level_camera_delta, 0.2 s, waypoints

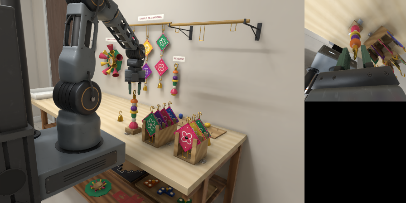R -77 198 933, 0 100 1, 99 0 12, 31. Base. Camera 410, 1 25 97, 100 -5 0

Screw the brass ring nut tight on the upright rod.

R500500500500439499506 B500500500
